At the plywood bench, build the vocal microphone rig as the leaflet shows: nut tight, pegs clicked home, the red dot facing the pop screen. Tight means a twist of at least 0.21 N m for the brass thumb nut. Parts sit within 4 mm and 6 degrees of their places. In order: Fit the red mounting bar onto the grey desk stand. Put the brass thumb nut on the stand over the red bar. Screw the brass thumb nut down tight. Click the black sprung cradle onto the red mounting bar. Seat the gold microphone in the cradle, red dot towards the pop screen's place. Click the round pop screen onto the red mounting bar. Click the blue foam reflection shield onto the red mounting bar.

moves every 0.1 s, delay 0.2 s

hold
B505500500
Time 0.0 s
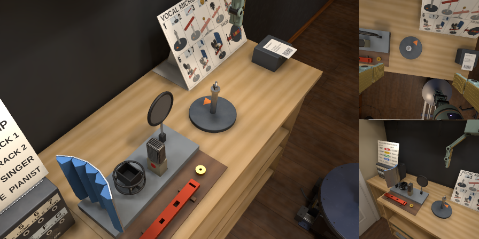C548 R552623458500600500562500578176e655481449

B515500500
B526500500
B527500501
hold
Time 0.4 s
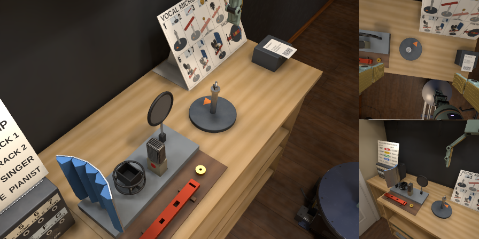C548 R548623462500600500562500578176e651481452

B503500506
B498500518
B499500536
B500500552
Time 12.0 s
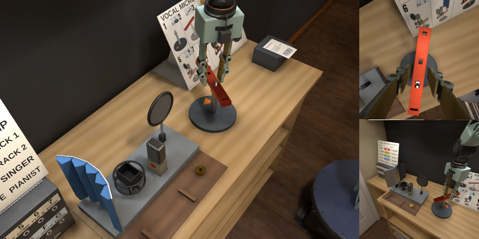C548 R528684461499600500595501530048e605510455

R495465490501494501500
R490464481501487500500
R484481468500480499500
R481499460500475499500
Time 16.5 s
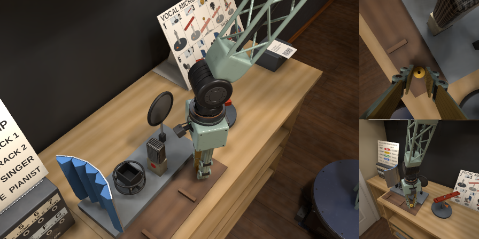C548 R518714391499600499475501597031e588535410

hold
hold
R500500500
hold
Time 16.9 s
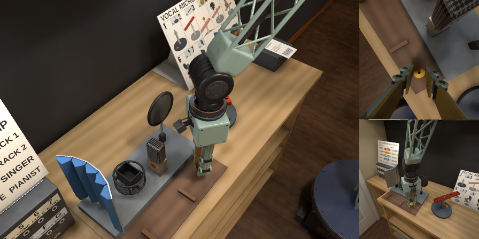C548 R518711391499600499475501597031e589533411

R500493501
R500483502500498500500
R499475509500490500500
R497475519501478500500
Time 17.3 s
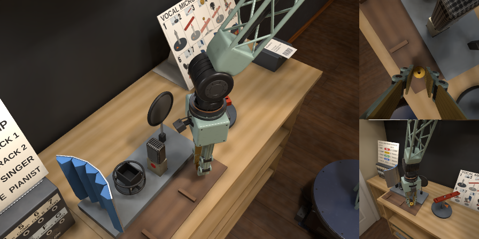C548 R518708391499600499474501597031e590531411

R496480528501469499500
R496481531500466499500
R496482533500464500500
R496482533501464500500
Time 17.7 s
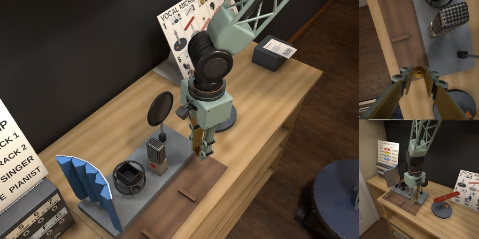C548 R517699401499600499440500580031e593525418

R496482533501464500500
R496482532501464500500
R496482533501463500500
R496482532501464500500
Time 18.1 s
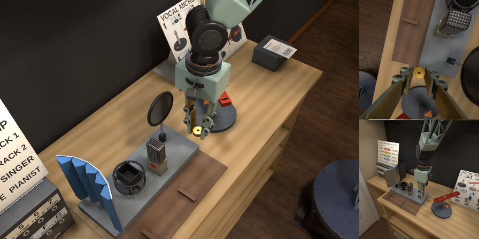C548 R515691415499600499408500540031e596521427

R497482532501464500500
R497482532501464500500
R500482532501464500500
R504482531501464500500
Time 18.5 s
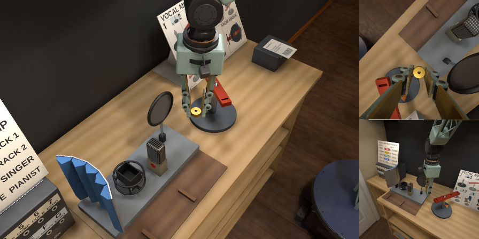C548 R514684428500600499401500488031e598517436

R510482530501464500500
R516482528501464500500
R522482527501464500500
R526482526501463500500
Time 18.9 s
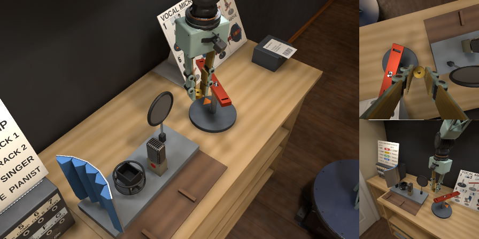C548 R517677440499600499419499441031e604511443

R528485525501465499500
R527491523501468498500
R520502517501476498500
R510513509501487498500
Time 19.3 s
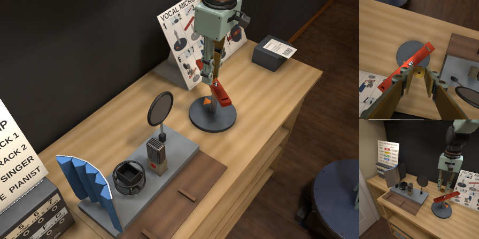C548 R528671450499600499457499410031e613503448

R503516502
hold
hold
R500499500500500501500
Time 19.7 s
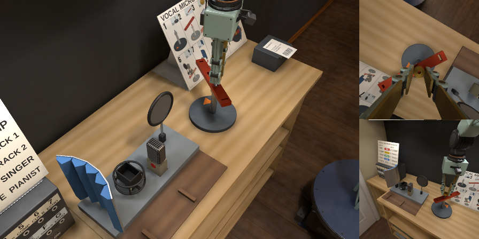C548 R531675453501600500468500405031e611504450

hold
hold
R500502500
R500505500
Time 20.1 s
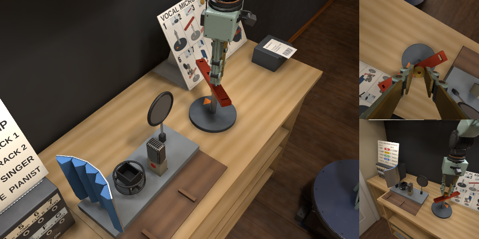C548 R531675453500600500468500405031e611504450

R500508500
R500508500
R500508500
R500507500500502501500
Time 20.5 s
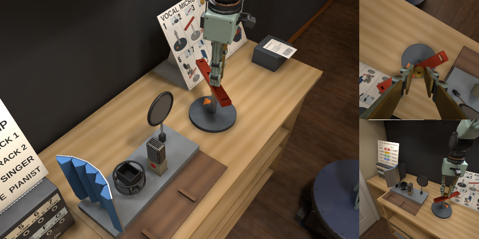C548 R531678453500600500468500405031e609505450

R500505500500517501500
R500502500500533500500
R500502500499542500500
R500502500499543500500
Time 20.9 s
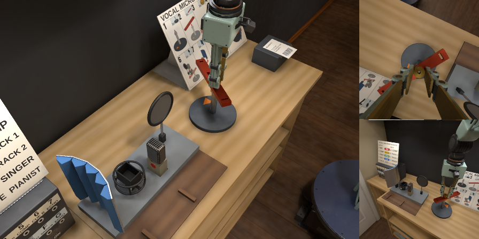C548 R531679453500600500448500415031e609506449

R500502500500543500500
R500502500500543500500
R500502500500544500500
R500502500500544500500
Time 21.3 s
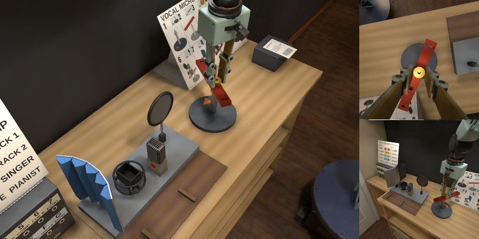C548 R531679453500600500408500460031e609506450

R500502500500544500500
R500502500500543500500
R500502500500543500500
R500502500500544500500
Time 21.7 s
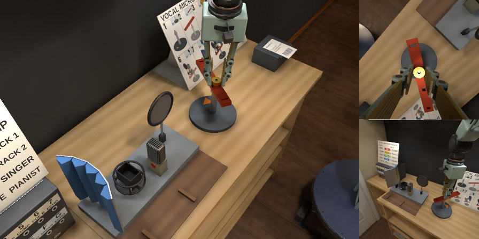C548 R531679453500600500402500520031e609506450

R500502500499544500500
R500502500500544500500
R500502500500544500500
R500502500500544500500
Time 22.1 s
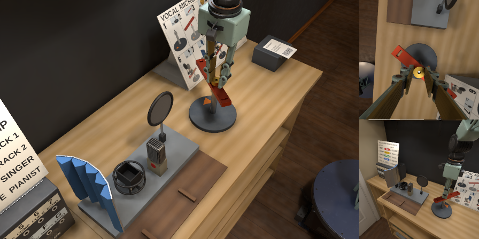C548 R531679453500600500432500573031e609506450

R500502500499543500500
R500502500500544500500
R500502500500544500500
R500502500500544500500
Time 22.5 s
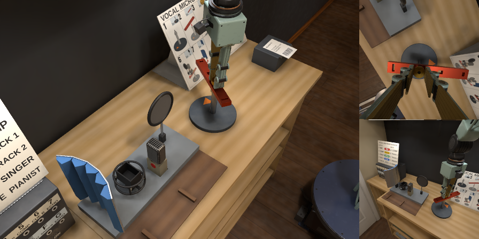C548 R531679453500600500487500599031e609506450

R500502500500543500500
R500502500500543500500
R500502500499544500500
R500502500500544500500
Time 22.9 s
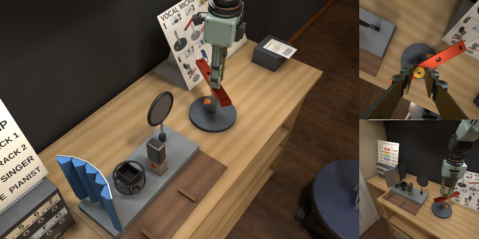C548 R531679453500600500546500589031e609506450

R500502500500544500500
R500502500500543500500
R500502500499543500500
R500502500500544500500
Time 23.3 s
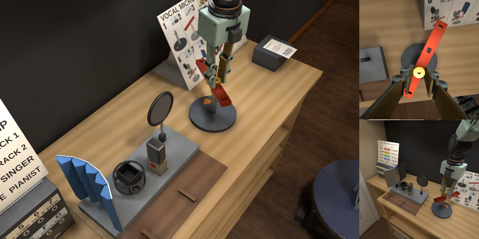C548 R531679453500600500589500546031e609506449

R500502500500544500500
R500501500500544500500
R500501500499543500500
R500501500500544500500
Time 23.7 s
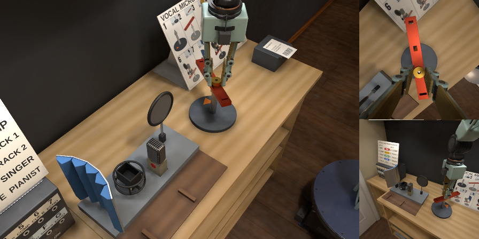C548 R531680453500600500599500486031e609506450

R500501500500544500500
R500501500500541500500
R500501500500526501500
R500501500500510500500
